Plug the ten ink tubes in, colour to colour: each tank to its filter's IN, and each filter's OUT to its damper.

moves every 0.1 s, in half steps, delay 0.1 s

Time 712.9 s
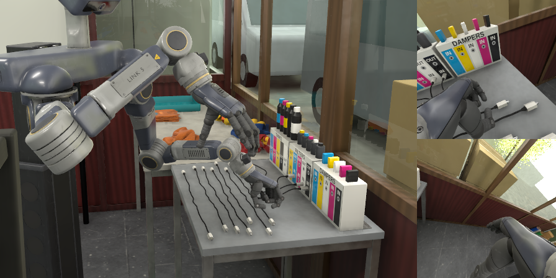C516 R510576498500600500595500467096t515488623i521606624m504606625r487607622l472604602e432564464 L551667616507593464402500480007t518469606i518437608m507456574r490460566l479461559e453634668

L498500502e537452559
Le539446554
Le540442548
Le543440542
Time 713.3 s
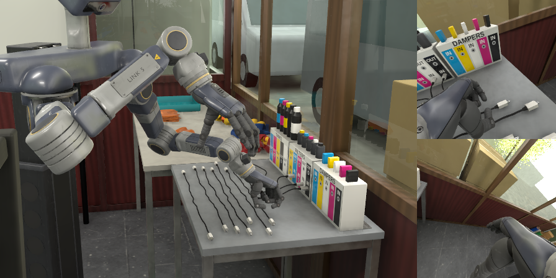C516 R510576498500600500595500467096t515488623i521606624m504606625r487607622l472604602e432564464 L551667616507593464402500480007t518469606i518437608m507456574r490460566l479461559e460623681

Le545438538
Le543440530
Le528460516
hold
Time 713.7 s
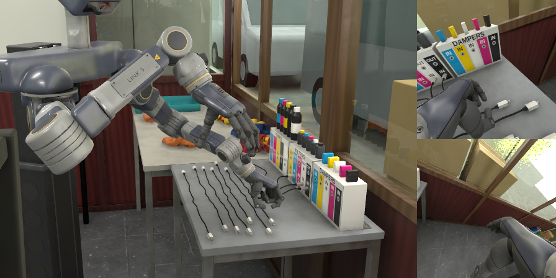C516 R510576498500600500595500467096t515488623i521606624m504606625r487607622l472604602e432564464 L551667616507593464402500480007t518469606i518437608m507456574r490460566l479461559e469610689

hold
L498500498
L500514484
L502528470498500500500
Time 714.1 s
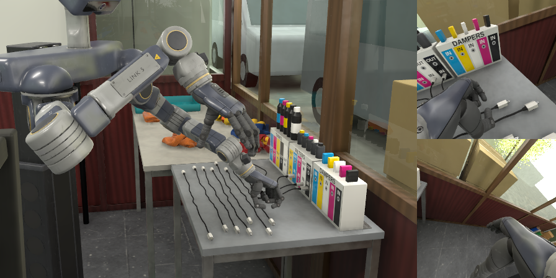C516 R510576498500600500595500467096t515488623i521606624m504606625r487607622l472604602e432564464 L551667616507593464402500480007t518469606i518437608m507456574r490460566l479461559e470609690

L503532476
L502528488t499496500i500504500
L498522498t499495500i500505500
L496516501
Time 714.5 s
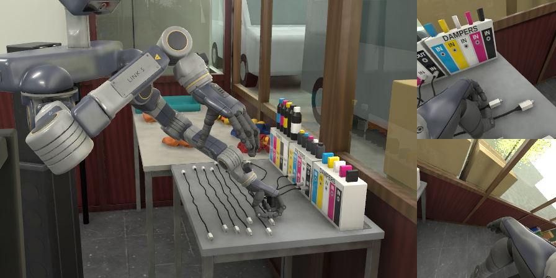C516 R510576498500600500595500467096t515488623i521606624m504606625r487607622l472604602e432564464 L551673611507593463402500480007t518469606i518438608m507456574r490460566l479461559e471614685

L498508502i500505500
Li500505500
Lt500499500i500505500
Lt500498500i500505500
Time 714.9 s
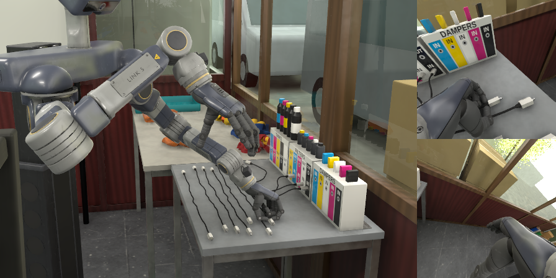C516 R510576498500600500595500467096t515488623i521606624m504606625r487607622l472604602e432564464 L551676611507593463402500480000t517464606i519444608m507456574r490460566l479461559e471615684

Lt501496498i501505497
Lt502485491i503514490m500500497r500500497l500500498
Lt503477484i505521483
Lt504475483i506522482m500500497r500500497l501500497
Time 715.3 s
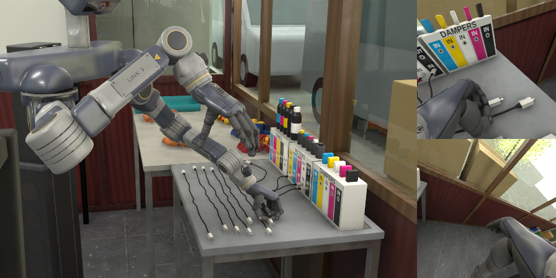C516 R510576498500600500595500467096t515488623i521606624m504606625r487607622l472604602e432564464 L551676611507593463402500480000t517463606i519447607m507456573r490460565l479461559e471615684

L500494500t504477484i505520484m500500497r500500497
L502480502t504481488i504517488m500500497r500500497l501499498e511486506
L505460507500494500500t503485492i503514492m500500497r500500497l500500498e513480510
L510438517498476502500t502489494i502511494m500500497r500500497l500500498e507490505
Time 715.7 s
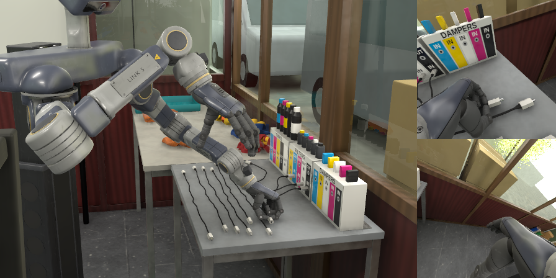C516 R510576498500600500595500467096t515488623i521606624m504606625r487607622l472604602e432564464 L552674611507593463402500480000t517462605i519448607m507456569r490460562l479460556e471614685

L510422532498458502500t502488493m500500497l500500498e502502496
L511418554498444504500t503486492i503513492m500500497r500499497l500499498e501506496
L512424576496436503500t503484490i503515489m500500497l500499498e502502496
L512440594496432503500t504481488i504517487l500499498e502502498
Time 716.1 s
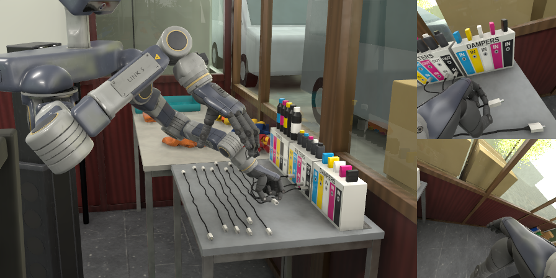C516 R510576498500600500595500467096t515488623i521606624m504606625r487607622l472604602e432564464 L555659619516592465412498453000t517463606i519448608m507456566r490460559l479460553e472613685

L510456608498432504500t504479486i505519485m500499498r499499499e500502498
L511476616498432504500t504477484i505521484l500499499e500502498
L515492619496430503500t505475482i506523482r500499499e504502497
L517510615496430503500r500498499e511502491
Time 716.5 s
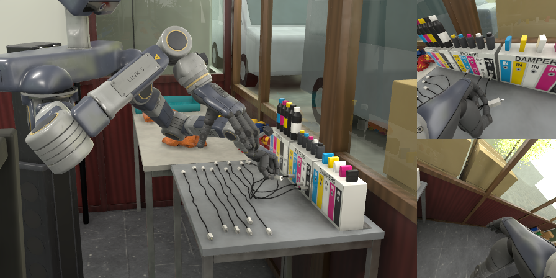C516 R510576498500600500595500467096t515488623i521606624m504606625r487607622l472604602e432564464 L558649641530592474446494416000t516462606i519448607m507455563r490459557l478459551e471613685

L518524609498432504500t505476483i505521483e518502484
L524538598498432504500i505522482e531502476
L527548584498434504500t506474481i506523481e544500469
L529550560498442504500t506476483i505521483e551496464
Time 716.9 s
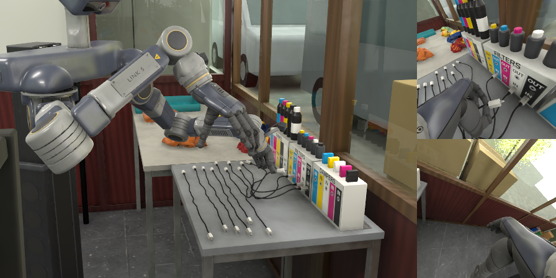C516 R510576499500600500595500467096t515488623i521606624m504606625r487607622l472604602e432564464 L563654666537592488495489401000t516462606i519449607m507455563r490457556l478458551e475614682

L527546538498454502500t506474481i505523481
L521538521498474500500
L517528512500490500500
L507516505
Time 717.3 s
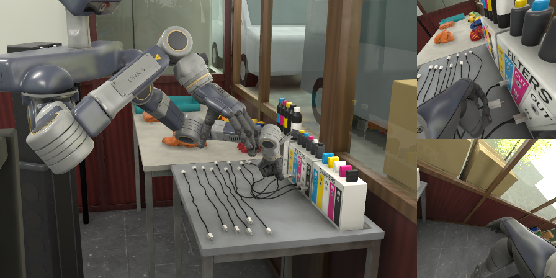C516 R510576498500600500595500467096t515488623i521606624m504606625r487607622l472604602e432564464 L569664676538593499528487405000t516462606i519449608m507455563r490457556l478458551e484614675

L504506502t506477484i505520484
L500502500t505481488i504517488m500499498r500499498l500499499
Lt504485491i503513491
Lt504486492i503512492m500499499r500499499l500500499
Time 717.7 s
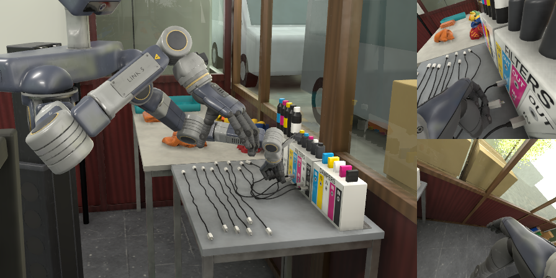C516 R510576498500600500595500467096t515488623i521606624m504606625r487607622l472604602e432564464 L571667677537593500530488405000t515462606i519449608m507455562r490457556l478458551e485613674

Lm500500501
L498498500500498500500
L506502503498490502500
L514506504494484503500r500501501l501500501
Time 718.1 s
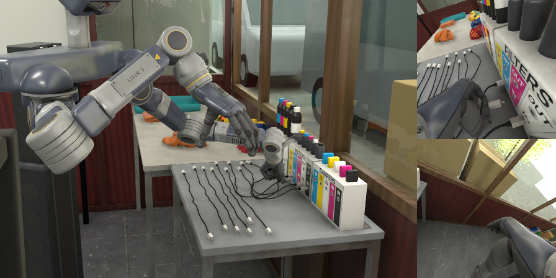C516 R510576498500600500595500467096t515488623i521606624m504606625r487607622l472604602e432564464 L571667677537593500530488406000t515463607i519449608m507454562r490456555l478458550e485613674

L516508502494480503500
L516508502496480503500
L514504502498488504500
L512500504498496502500
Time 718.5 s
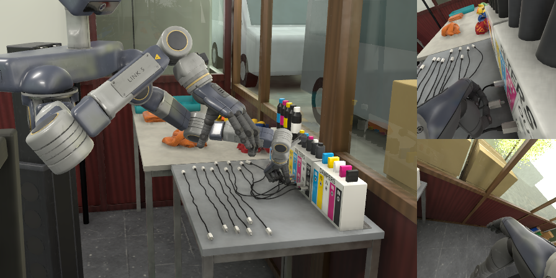C516 R510576498500600500595500467096t515488623i521606624m504606625r487607622l472604602e432564464 L574669677535594501544485411000t515463607i519449608m507454562r490457556l478458551e493610668

L510498503
L510494501500500498500
L512484502501500492500
L516474502502498486500t504483490i503515490
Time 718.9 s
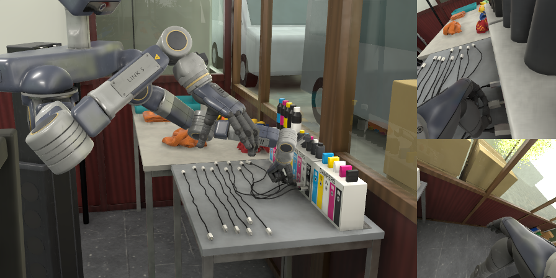C516 R510576498500600500595500467096t515488623i521606624m504606625r487607622l472604602e432564464 L577669678534594501546485412000t515463607i519449608m507454562r490457556l478458551e496608666

L514480502t505481488i504517488
Lt506478486i504519485
Lt507476483i505521482
Lt508474481i506523480
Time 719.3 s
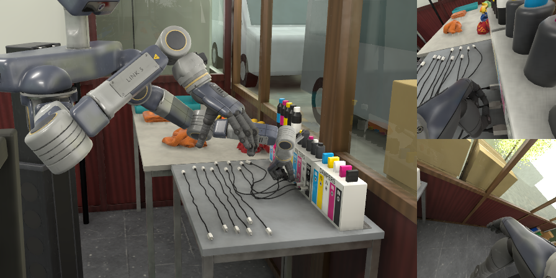C516 R510576498500600500595500467096t515488623i521606624m504606625r487607622l472604602e432564464 L578667678538592502546483413000t514462607i519448608m507454562r490457556l478458551e495608667

Lt508474480i506524479
L510492501502502496500
L512492502503502494500
L516492500501502492500
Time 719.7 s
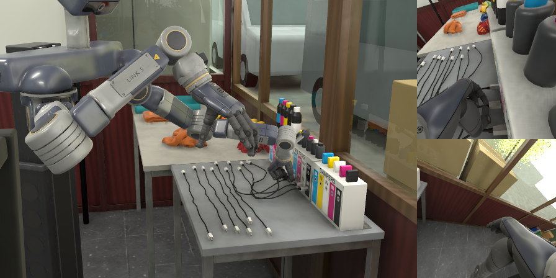C516 R510576498500600500595500467096t515488623i521606624m504606625r487607622l472604602e432564464 L578666678539592503546483413000t514462607i519448608m507454562r490457556l478458551e495608667

L520492499502502488500
L524492499502500486500
L526492499502500488500
L531492498501502492500
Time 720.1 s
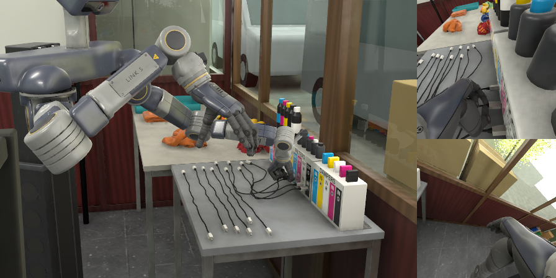C516 R509576498500600500595500467096t515488623i521606624m504606625r487607622l472604602e432564464 L579666679543590504546482413000t513461606i519447608m507454562r490457556l478458551e494609667

L533492498
L536490501
L538490501
L538490501
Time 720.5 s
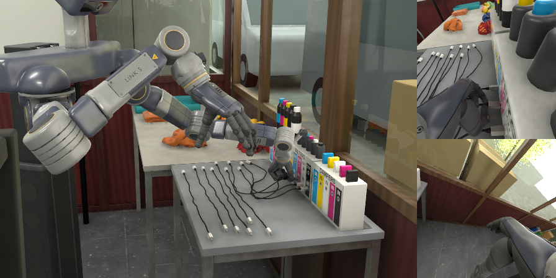C516 R509576498500600500595500467096t515488623i521606624m504606625r487607622l472604602e432564464 L579666678544590505547481414000t513459605i519445607m507454562r490457556l478458551e494609666

hold
hold
hold
hold
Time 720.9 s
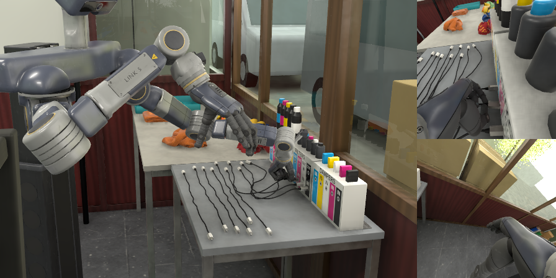C516 R509576498500600500595500467096t515488623i521606624m504606625r487607622l472604602e432564464 L579666679544589505548481414000t512458605i519444607m507454562r490457556l478458551e495609666

L522490499500506498500e510484501
L512492498500508502500
L507492495499506506500
L505492493499506506500
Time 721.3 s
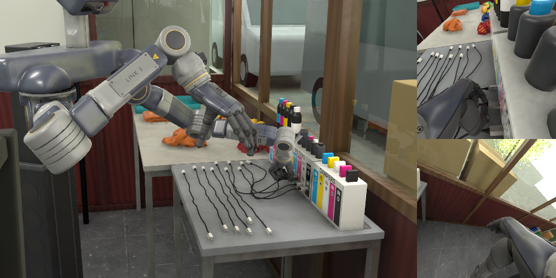C516 R510576498500600500595500467096t515488623i521606624m504606625r487607622l472604602e432564464 L579666679544590504547482413000t513458606i519444607m507454562r490457556l478458551e495608667

L505492493499504504500
hold
L509492495501502496500
L513492494501502492500
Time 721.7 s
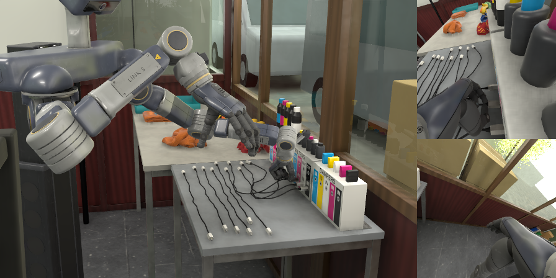C516 R510576499500600500595500467096t515488623i521606624m504606625r487607622l472604602e432564464 L579666678540592503546483413000t513458606i519445607m507454562r490457556l478458551e495607667

L517490494502502488500
L523490495502502488500
L529488496
L533488496
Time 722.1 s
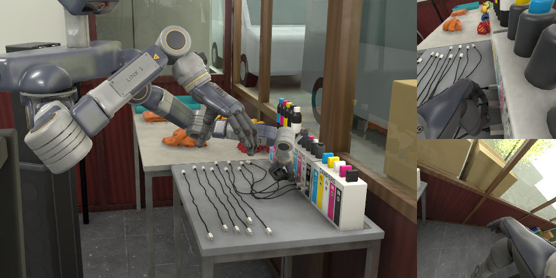C516 R509576499500600500595500467096t515488623i521606624m504606625r487607622l472604602e432564464 L579666678544590504547481414000t513458606i519444607m507454562r490457556l478458551e494608667

L537488497501504494500
L539488497
hold
hold
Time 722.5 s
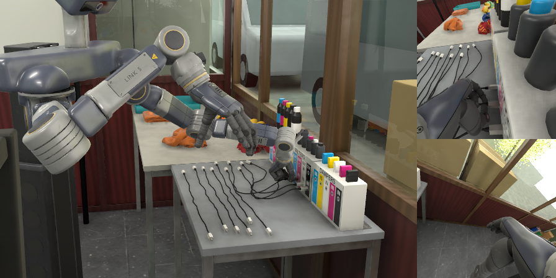C516 R509576498500600500595500468096t515488623i521606624m504606625r487607622l472604602e432564464 L580666678544589505548481414000t513457605i519443607m507454562r490457556l478458551e495608666

L527488497
L517490496
L508492497499508506500
L498496498498508514500
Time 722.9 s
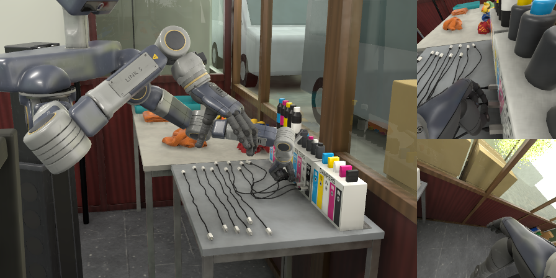C516 R510576498500600500595500467096t515488623i521606624m504606625r487607622l472604602e432564464 L580666678545589505547481414000t513457605i519443607m507454562r490457556l478458551e494609667

L490506497498506516500
L482518498498506514500
L474514497499504510500
L468506496499502504500
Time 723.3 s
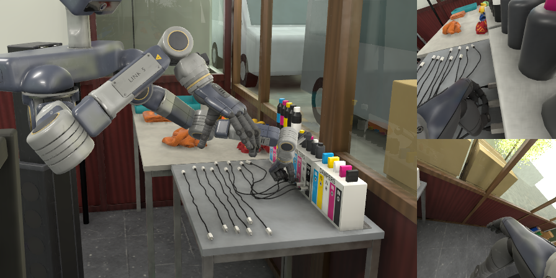C516 R511576498500600500594500467096t515488623i521606624m504606625r487607622l472604602e432564464 L579668678536593502545484412000t515459606i519446607m507454562r490457556l478458551e496608666

L464500495502510500500
L468490496504520497500t505477483i505522482
L469492494506520497500e464516530
L482490496507518495500
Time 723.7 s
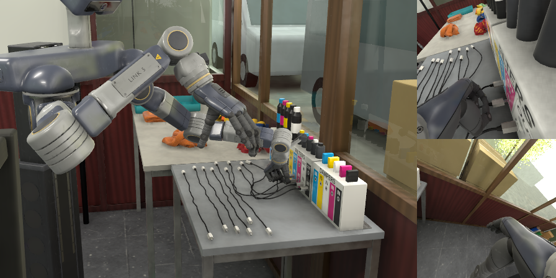C516 R510576499500600500595500467096t515488623i521606624m504606625r487607622l472604602e431564464 L574669677535594501540485410000t517459605i520450606m507454562r490457556l478458551e489612670

L492494497t504479485i504519484
L498498498500504500500t504483489i504516488m500500499r499499498l500500499
L498498500t503487492i503513491
Lt503490495i502510494r500500499
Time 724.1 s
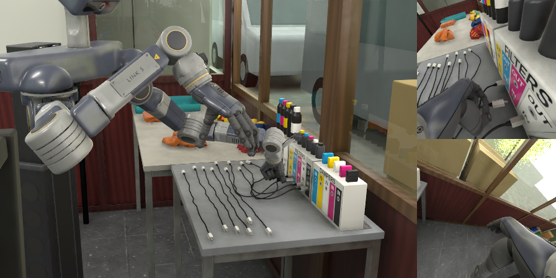C516 R510576498500600500595500467096t515488623i521606624m504606625r487607622l472604602e431564464 L571667677538593500530488406000t516459606i520450607m507454562r490457556l478458551e486613674

Lt502493497i501507496m500501502r500501502l500501501
Lt502495498i501505497m500501504r500501503l501501503
Lt502496498m500501505r500501504l501501504
Lt502495498r500501504l501501503
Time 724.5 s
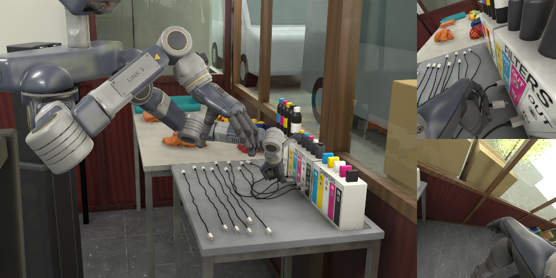C516 R510576499500600500595500467096t515488623i521606624m504606625r487607622l472604602e431564464 L571667677537593500530487405000t516459606i520451608m507455563r490457556l478459551e485613674

Lt503496498i501505497m500501503l501501502
Lt503495498
Lt503494497i501506496
hold
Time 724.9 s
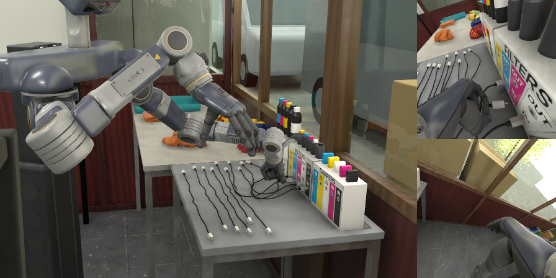C516 R510576498500600500595500467096t515488623i521606624m504606625r487607622l472604602e431564464 L571667677537593499530487405000t516460606i520451608m507456567r490458560l479460554e485613674

Lt503493496i501507495
Lt502492496m500499499r500500499
Lt503491495i501508494l500499499
Lm500499498
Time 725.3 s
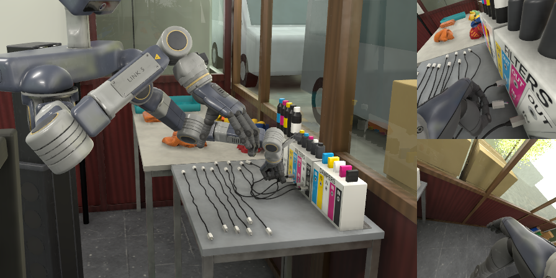C516 R510576498500600500595500467096t515488623i521606624m504606625r487607622l472604602e431564464 L571667677537593499530487405000t515460606i519450608m507456568r490458560l479460554e485613674

Lt503490495i502509494r500500499
Lt503490494i502510493l500500499
Lt503489494m500500499r500499499
Li502511492r500499498
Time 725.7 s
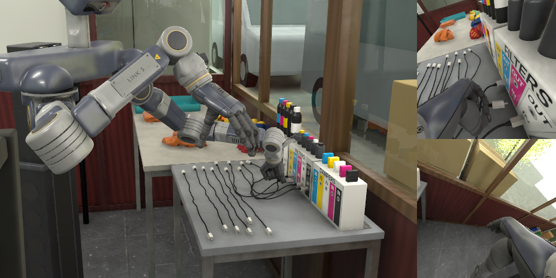C516 R510576498500600500595500467096t515488623i521606624m504606625r487607622l472604602e431564464 L571667677537593500530487405000t515460606i520450608m507455566r490458559l478459553e485613674

Lt504488493m500500498l500499499
Lt504487492i503512491
Lr500500499l500499499
hold
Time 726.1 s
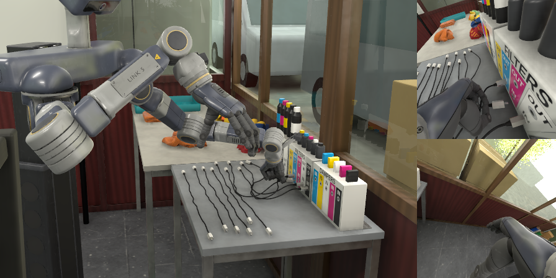C516 R510576498500600500595500467096t515488623i521606624m504606625r487607622l472604602e431564464 L571667677537593500530487405000t515460606i519451608m507455564r490457557l478458552e485613674

Lm499500499
hold
hold
Ll501500499
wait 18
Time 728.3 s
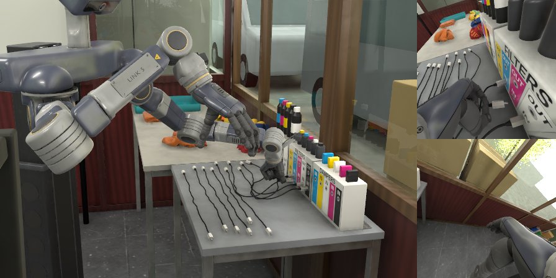C516 R510576498500600500595500467096t515488623i521606624m504606625r487607622l472604602e431564464 L571667677537593499530487405000t515460606i519451608m506455563r490457556l478458551e485613674

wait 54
Lt504488493i503511492
Lt503491495i502509494l500500501
Lt503494497i501506496m500500502r500500501l500501502
Lt503496498i501504497m500500503r500501503l500501503
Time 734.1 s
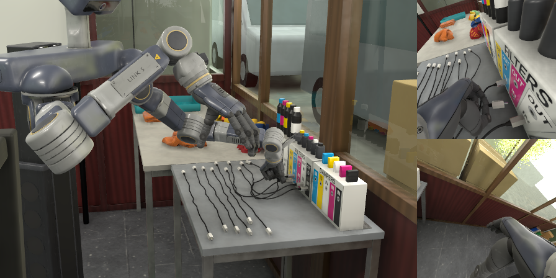C516 R510576498500600500595500467096t515488623i521606624m504606625r487607622l472604602e431564464 L571667677537593499530487405000t515460606i519451608m506455563r490457556l478458551e485613674

Lm500501504r500501503l501501503
Lt502495497i499505496m500501504r500501503
hold
Lt503495498i501505497l500501501
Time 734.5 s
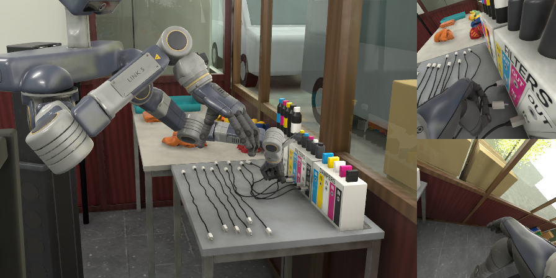C516 R510576498500600500595500467096t515488623i521606624m504606625r487607622l472604602e431564464 L571667677537593499530487405000t515460606i520450608m506456567r490459560l479459554e485613674

Lr500500501
L496496499502506500500
L492494497502516500500
L489492491502524500500
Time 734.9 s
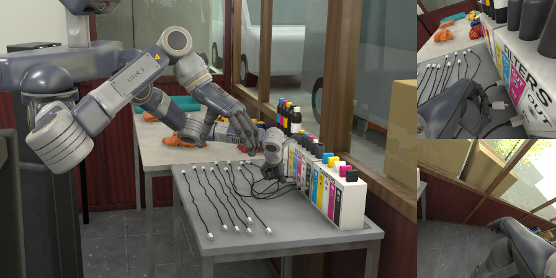C516 R510576498500600500595500467096t515488623i521606624m504606625r487607622l472604602e431564464 L571667676537593499529488405000t515460606i521450608m506456568r490459561l478460555e485613674

L486490482504530501500
L484488472506536501500t503493497i500507496r500500499
L483490463506538503500e475504519
L483492458504536502500t503492496i500508495m500500499l500499499e482500516
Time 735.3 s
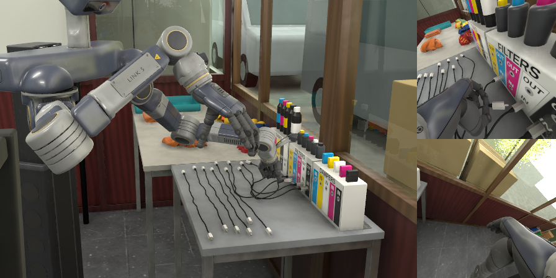C516 R510576499500600500595500467096t515488623i521606624m504606625r487607622l472604602e431564464 L569665673536593495511490401000t515460606i521450608m506456568r490459561l478460555e479615678

L482492451504534502500e482502512
L483494443504536501500t503491495i500509494m500499498r500499498e485504506
L483496441504536501500e489502505
L482496437504536502500t503490494i501510493m500499498l501500499e494502503
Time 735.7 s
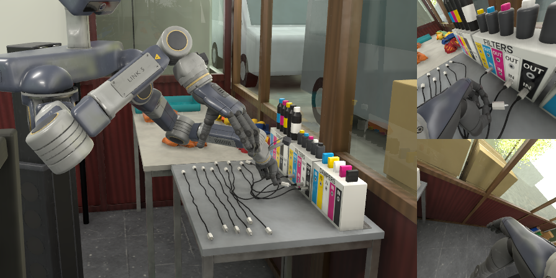C516 R510576498500600500595500467096t515488623i521606624m504606625r487607622l472604602e432564464 L565664661532594488480494402000t515460607i520450608m506456567r490459560l478460554e475616681

L482498435504536502500r499500499l501499498e498502502
L482500435504536502500t503493496i501507495l500500499
L484502435504536501500t503495498i501505497m500501501r500500501
L486504436504536501500m500501502r500501502l500501502e506496499
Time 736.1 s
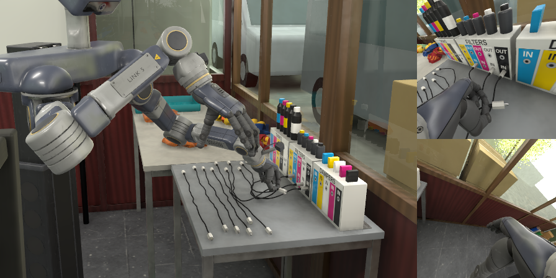C516 R510576498500600500595500467096t515488623i521606624m504606625r487607622l472604602e432564464 L561664647526595483454497411000t515460607i520450608m506455565r490458558l479459553e474616681

L486506438504536502500m500501503e510492499
L487506442504536502500e510492499
L487508444504536501500t503494497i500506496r500500501e510494499
L488510450504536501500
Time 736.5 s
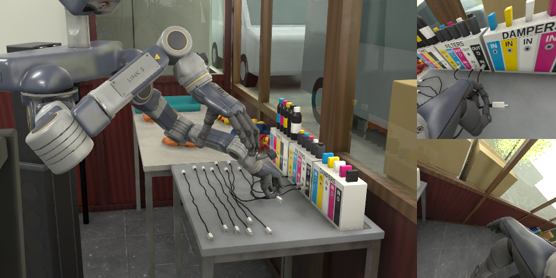C516 R510576498500600500595500467096t515488623i521606624m504606625r487607622l472604602e432564464 L558665633520596480432499427000t516460607i521450609m506456568r490459560l478460554e475615681

L491512459504536502500t503493496i499507495m500500499
L494514467504536502500t502492495r500500499
L495516475504536501500t502491495i498508494l501500499
L496516483504530501500t503495498i501504497l501500500e507484509
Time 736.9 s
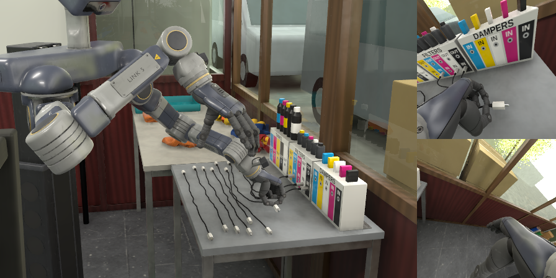C516 R510576498500600500595500467096t515488623i521606624m504606625r487607622l472604602e432564464 L556668624513597479414500448000t515460607i520450608m506456568r490459561l478460555e476614682

L497514492502524500500t499510507i498488506m500500502r500500502l501500502
L498508498502514500500t500524510i496470510m500499504l500500503
Lt498525509i496472508m500500506l500500503
L498498500500502500500t502498495i500501494m500500505r500500502l500500503
